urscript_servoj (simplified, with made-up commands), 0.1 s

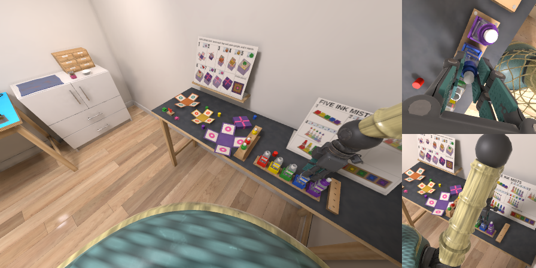R joints 160 18 -14 137 -32 -22 -62, 483 -375 111, 1 0 -100, -95 31 -1, 23. Torso joints 595. Camera 128 17 623, 67 14 -73, 21 -98 0
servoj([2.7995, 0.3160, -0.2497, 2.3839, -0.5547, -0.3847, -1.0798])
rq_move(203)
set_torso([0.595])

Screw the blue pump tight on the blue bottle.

servoj([2.7703, 0.2373, -0.2828, 2.3840, -0.3346, -0.3417, -0.7990])
rq_move(255)
